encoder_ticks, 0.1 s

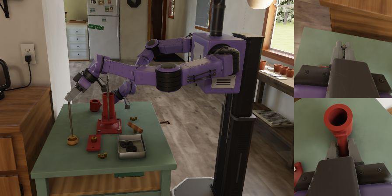R joints 84 34 58 92 -139 -69 132, 630 -204 33, 74 -20 -64, -27 -96 -1, 28. L joints 82 34 97 78 -112 -74 78, 734 184 227, 70 6 -71, 8 -100 0, 9. Torso joints 730. Base. Camera 453 1287 616, -5 -94 -33, -100 5 2
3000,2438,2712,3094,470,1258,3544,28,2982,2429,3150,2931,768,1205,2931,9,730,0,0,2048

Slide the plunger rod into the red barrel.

3003,2440,2713,3097,471,1256,3544,0,2984,2430,3151,2931,770,1204,2930,0,730,0,0,2048
